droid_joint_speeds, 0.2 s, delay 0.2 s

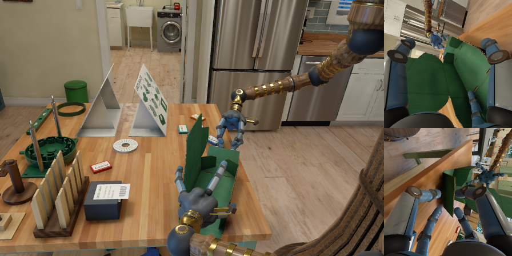R joints 101 57 -114 101 113 -62 -44, 498 -333 67, 21 82 -53, 77 19 60, 53, tips 0 -37 179, 37 0 179, 0 36 179, -36 0 179. L joints 52 43 -89 74 126 -76 -35, 606 30 106, -23 -96 -18, -86 29 -43, 195, tips 0 110 179, 110 0 179, 0 -110 179, -102 0 181. Torso joints 394. Base. Camera 664 789 748, 0 -88 -48, -100 -3 5

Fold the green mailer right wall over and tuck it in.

[0.00, 0.00, 0.00, -0.01, 0.01, -0.01, 0.00, 0.73, 0.000, 0.000, 0.000, 0.000, 0.000, 0.000, 0.000, 0.000, 0.000, 0.000, 0.000, 0.000, 0.00, 0.00, 0.00, 0.00, 0.00, 0.00, 0.00, 0.00, 0.000, 0.000, 0.000, 0.000, 0.000, 0.000, 0.000, 0.000, 0.000, 0.000, 0.000, 0.000, 0.000, 0.000, 0.000, 0.00]
